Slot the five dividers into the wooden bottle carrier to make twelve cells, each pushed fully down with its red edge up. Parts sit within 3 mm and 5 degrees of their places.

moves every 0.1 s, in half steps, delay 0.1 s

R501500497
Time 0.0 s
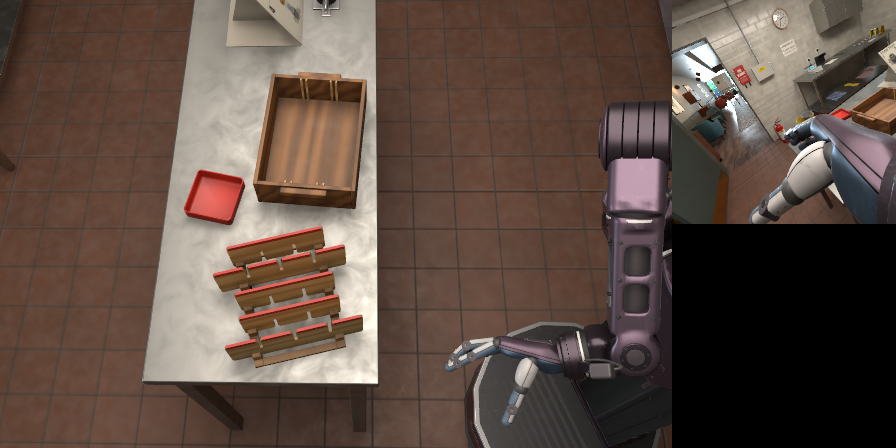C565 R539729298434540436431504573080t513490603i518589604m503590605r489590602l476588586e585678365

hold
Ri501500500r500491501l500498501
Rm501500500r500464495l502480506
Ri502500500m502500500r502446473l505455497
Rr502457456l506449473
Rl503468461
Rl502490471
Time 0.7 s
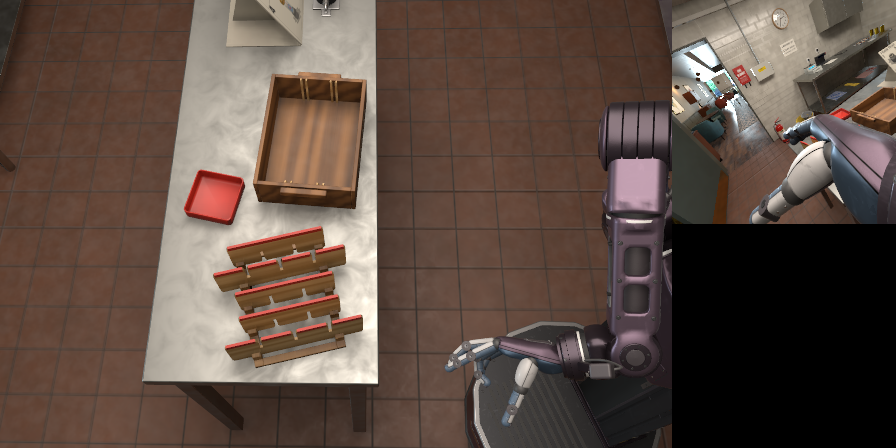C565 R539729298434540436431504573080t513490603i520589604m505590605r491536577l481543583e585678365

Rl501500488
Rr500500496l501500495
Rr500500498l500500498 B502499496
Rr500500498l500500498 B507495486
Rr500500499 B515489473
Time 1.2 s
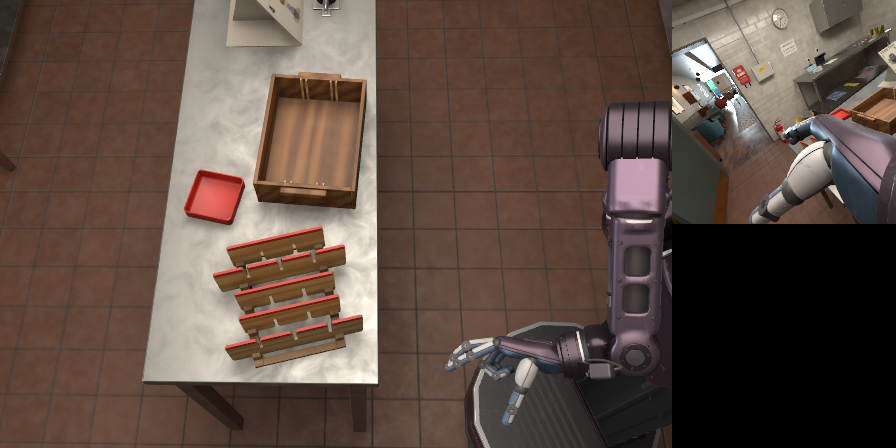C565 R539729298434540436431504573080t513489603i520589604m505590605r491533557l482533552e585678365

Rl500500499 B523483459
B529478446
Rr500501499 B534473435
B537470429
B539468424
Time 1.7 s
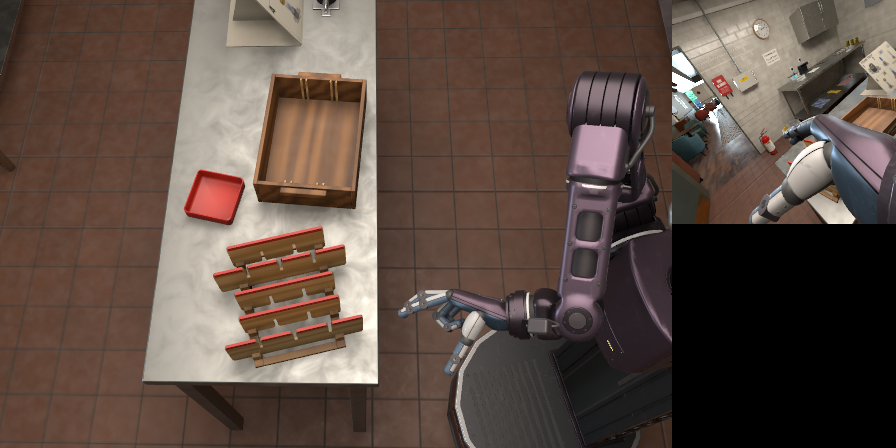C565 R520729320425540447444504583080t513489603i520589604m505590605r491533556l482533550e576678379

B540467421
B540467422
B538469427
B535472433
B530476442
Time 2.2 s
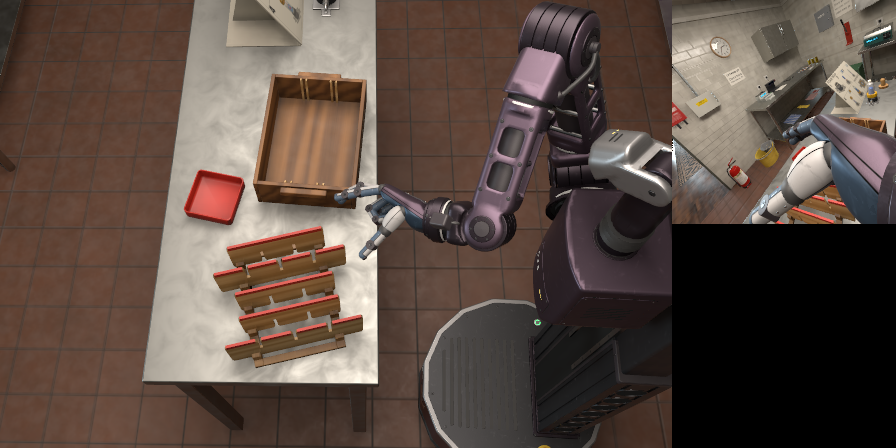C565 R495729365414540469468504595080t513489603i520589604m505590605r491534555l482533550e566678406

B525480452
B518486466
B511492480
hold
hold
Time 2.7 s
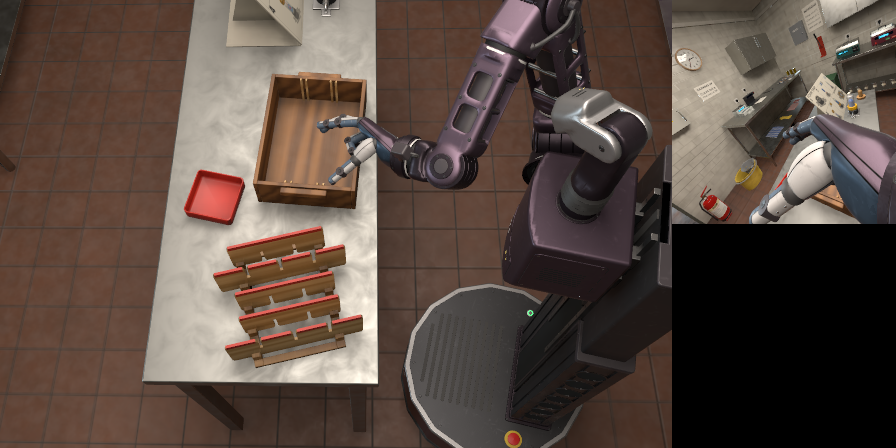C565 R488729392410540483483504598080t513489603i520589604m505590605r491534555l482533550e563678421

hold
hold
hold
hold
hold
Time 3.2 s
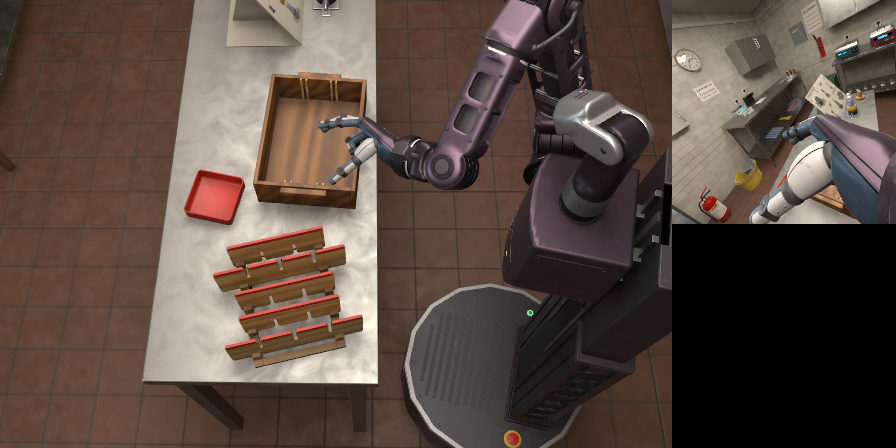C565 R488729392410540483483504599080t513489603i520589604m505590605r491534555l482533550e563678422

hold
R499498497
R499488497e500488500
R499470497e500470500
R501452498e502454501
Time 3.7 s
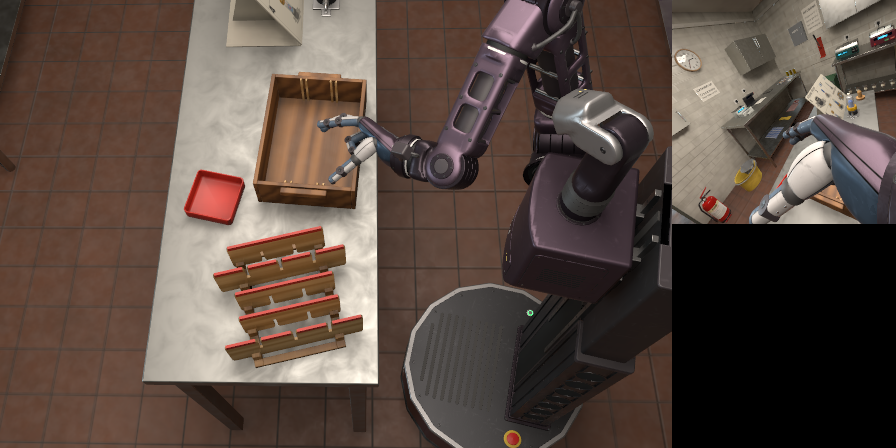C565 R488728392410540483483504599080t513489603i520589604m505590605r491534555l482533550e563678422

R501442498e505450503
R501444498e505450503
R499448497e502452501
R499450497e500452500
R499452497e500452500
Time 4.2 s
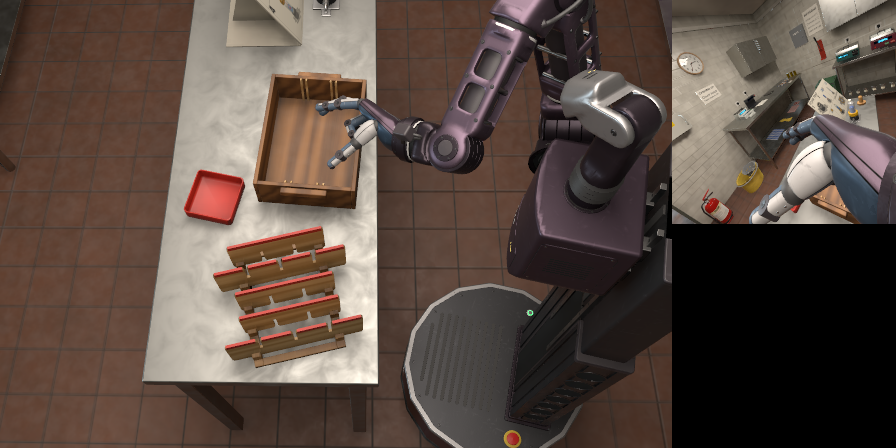C565 R488716392410540483483504599080t513489603i520589604m505590605r491534555l482533550e564667422

R499454497e498454499
R499462497e495454497
R499478497e493466496
hold
hold
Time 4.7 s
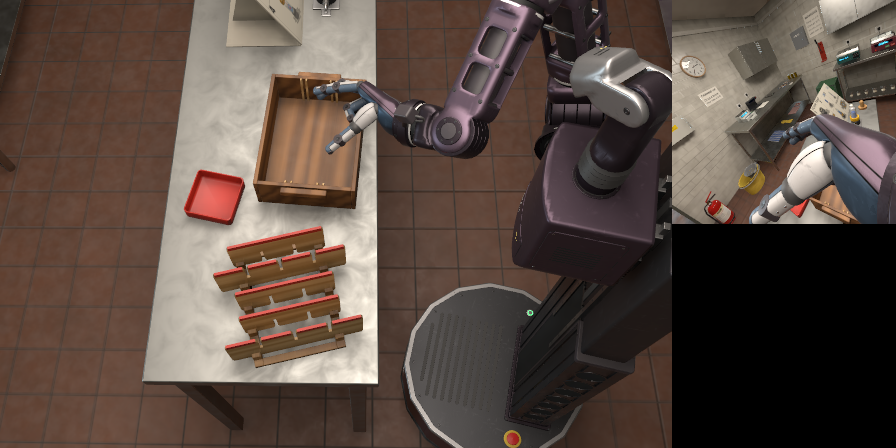C565 R488706392410540483483504599080t513489603i520589604m505590605r491534555l482533550e563656422

hold
hold
hold
E504500
E523502
E554505
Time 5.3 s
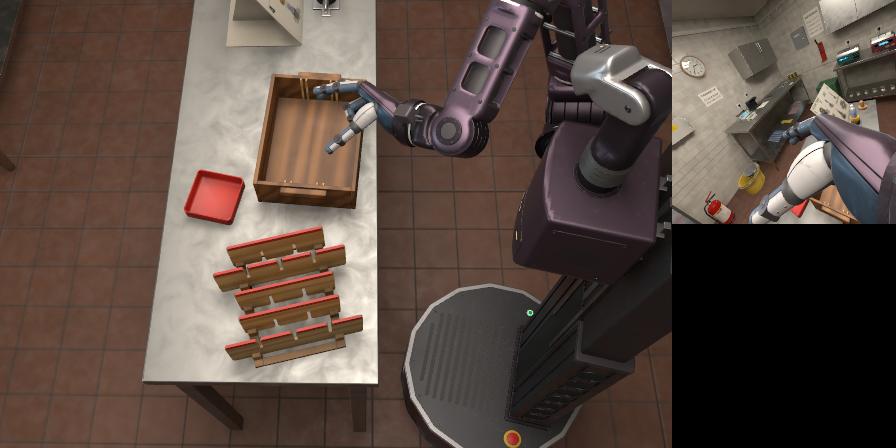C565 R488706392410540483483504599080t513489603i520589604m505590605r491534555l482533550e563656422

E588508
E614511
E624512
E616511
E590508
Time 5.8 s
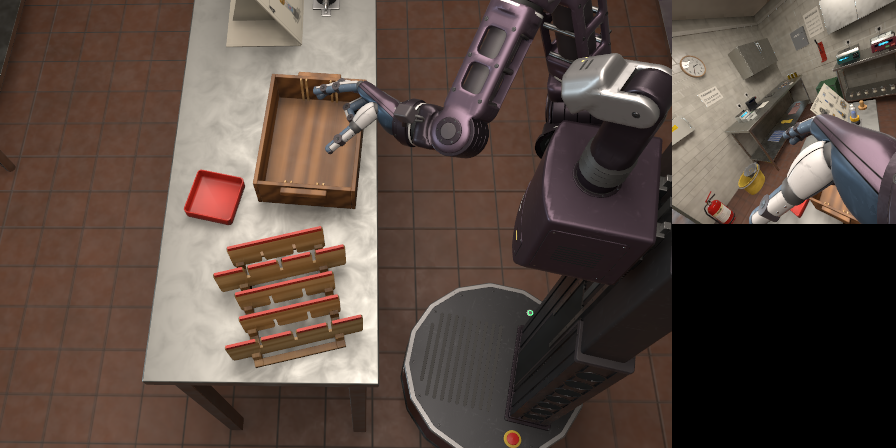C565 R488706392410540483483504599080t513489603i520589604m505590605r491534555l482533550e563656422

hold
hold
hold
hold
hold
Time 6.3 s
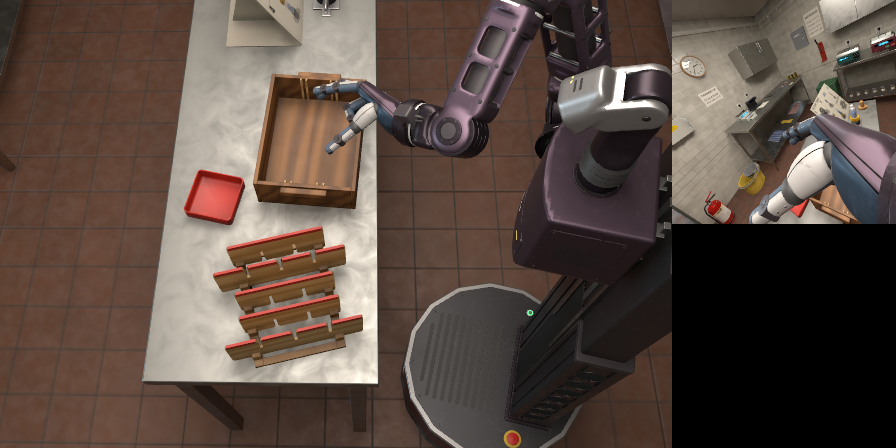C565 R488706392410540483483504599080t513489603i520589604m505590605r491534555l482533550e563656422

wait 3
R500508500495502497500
R497522503487506489500
R491544506474514480500e475510509
R487566506461520469500e465514509
R486588504448528460500e456522514
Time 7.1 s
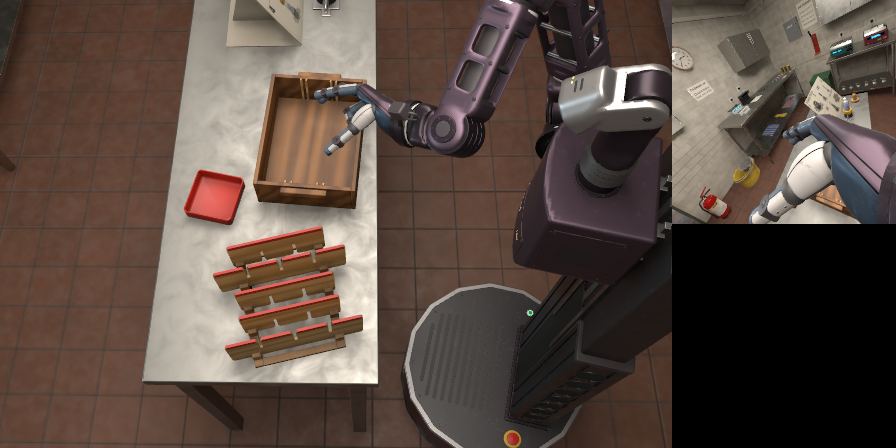C565 R487710393412544483488513598080t513489603i520589604m505590605r491534555l482533550e561657423

R491602496436534453500e445530521
R496610485425542450500e439538527
R499612471413552446500e433546528
R498608455407562444500e430554531
R493598442402570443500e428564532
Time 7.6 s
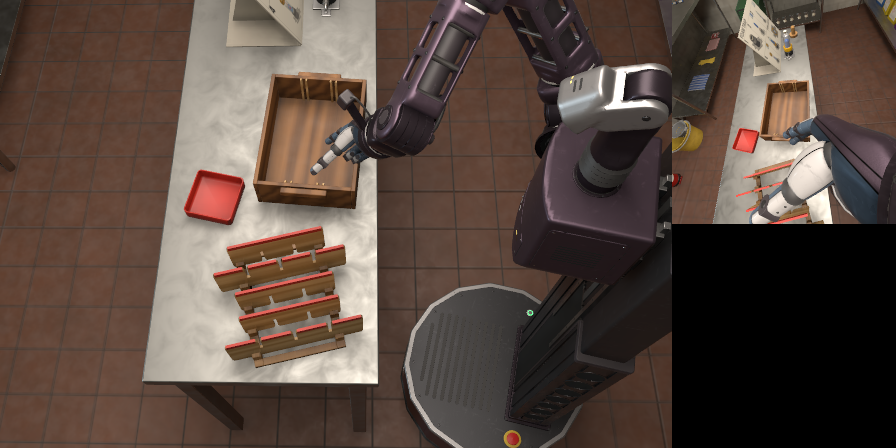C565 R486734391427564478530559575080t513489603i520589604m505590605r491534555l482533550e548664427

R481582435403578447500e430570533
R464566435404584449500e434576532
R449554441409590452500e440580530
R432546456415592454500e446582529
R422542471427592457500e453582527
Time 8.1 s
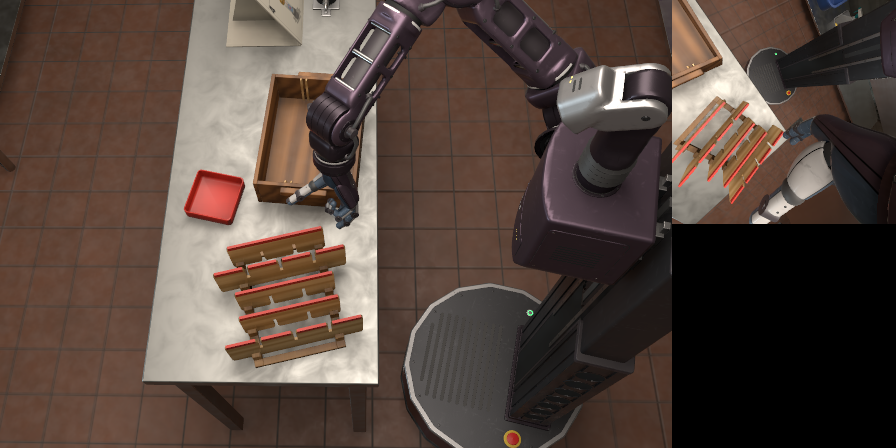C565 R480754376439572467579559482080t513489603i520589604m505590605r491534555l482533550e532680434

R416540489436590461500e461578525
R418542503446584467500e469572523
R427540515455572471500e476562519
R441536520467560476500e483552515
R456530520476546481500e489540511
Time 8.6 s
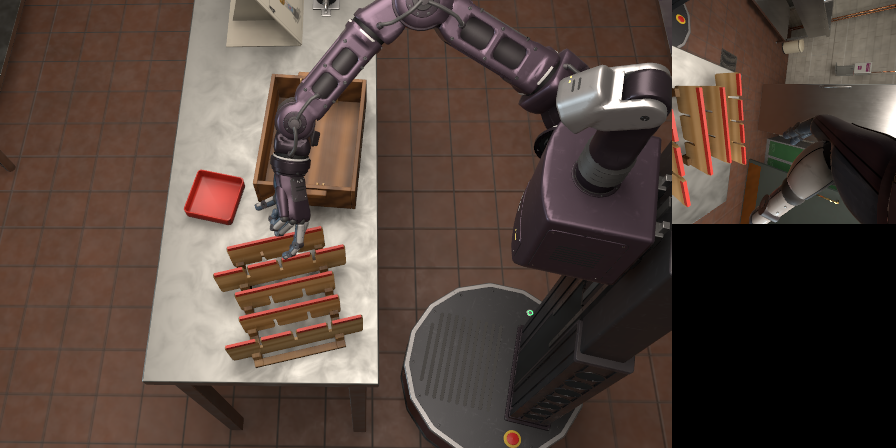C565 R461764375440575473550509414080t513489603i520589604m505590605r491534555l482533550e523698439

R471522514485532490500e494526508
R486510508493516496500
R496504501498506499500
hold
hold
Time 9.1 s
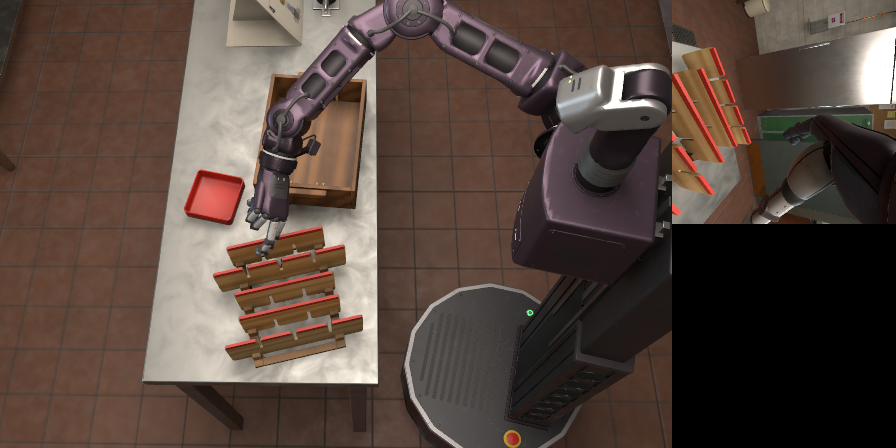C565 R454769378442578478528494404080t513489603i520589604m505590605r491534555l482533550e521704440

hold
hold
R505496495
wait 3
R501518498t500505501i500493501m500494500
R501542496t500512501i500485501m500488500
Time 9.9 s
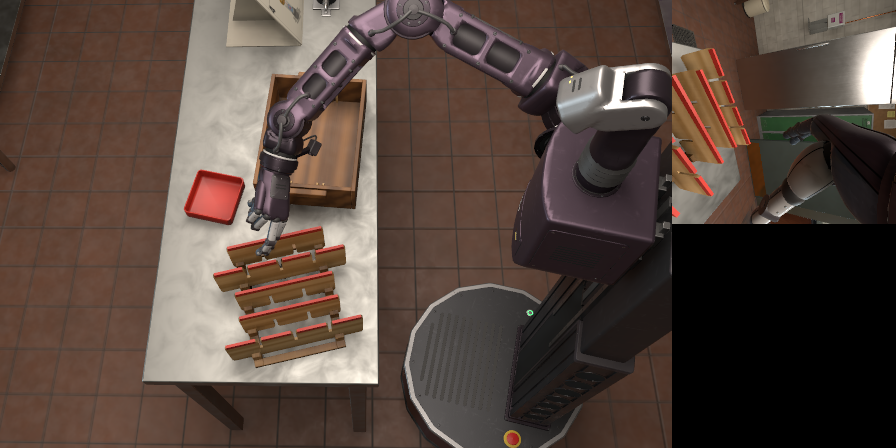C565 R455769378442578478528494404080t513489603i520589604m505590605r491534555l482533550e521703440

R501572496t500512501m500488500
R501590498t500512500i500489500m500488500
R503596497t500512500i500489500m500488500
R501590498t500512500i500488500m500488500
R503570497501500502500t500512500i500490500m500488500
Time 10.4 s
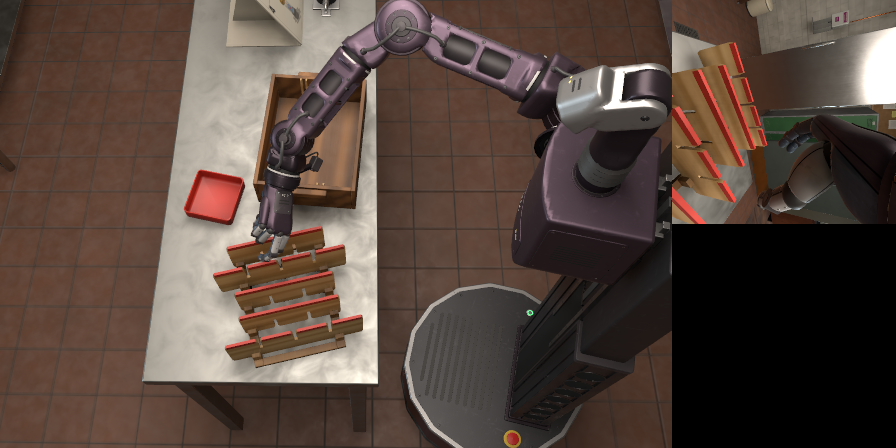C565 R454785378442578478528494404052t513506605i520570606m505572605r491534555l482533550e518716441

R503550497t500509500m500495500
R501528498t500503500i500497500m500495500
Rm500499500
Rt500507499i500495499m500495499r500500499l500500499
Rt500501500i500499500m500499500r501500500
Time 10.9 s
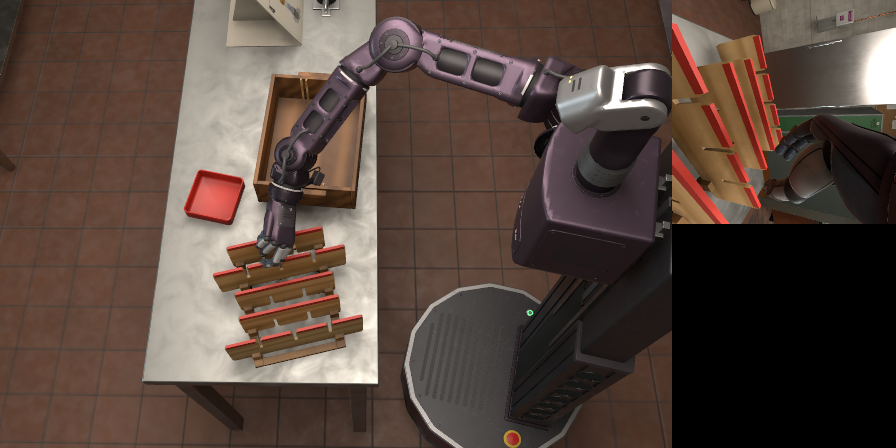C565 R454796378441578478528494404031t513517605i520560605m505561605r491534555l482533550e517725441

Rt501509498i500496499m500495499r500500499
R502508499t500503500i500496500m500496500r500500501l501500500
R502524499t500503500m500496500
R502544499t499501501i500497501m500496501
R502556499t500502500i500496500m500496500
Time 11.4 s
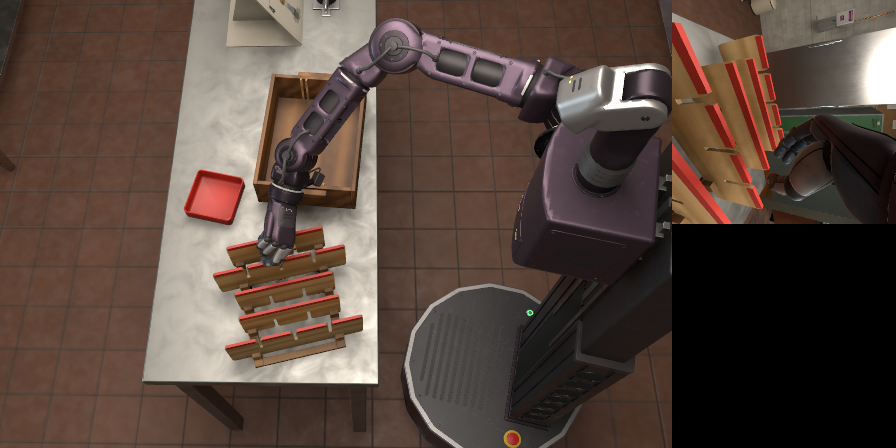C565 R454798378441578478528494404018t513524604i520554605m505555605r492534555l482533550e517727440

R501560498500500500500t500503500i500495500m500495500
R501554498t500504500i500494500m500495500
R501542498i500495500m500495500
R503532497t500504500i500495500m500495500
R501520498t500504500i500494500m500495500
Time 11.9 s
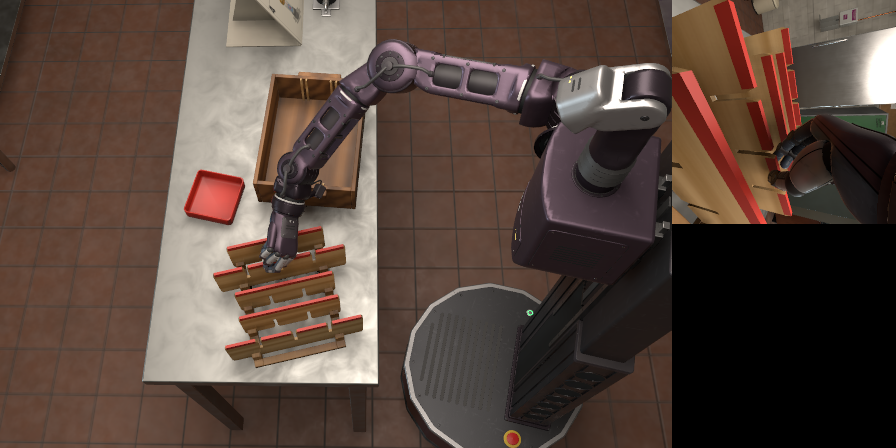C565 R454811378441578478528493404008t513528604i520547606m505548605r492534556l483533550e516738439

R501512498t500504500m500495500
Rt500501500i499498499m500499500
Rt502516494i497492496m499494496r500500498l500500499
Rt504530484i496486492m499488491l500500498
Rt506538476i495482489m499484489r500500497
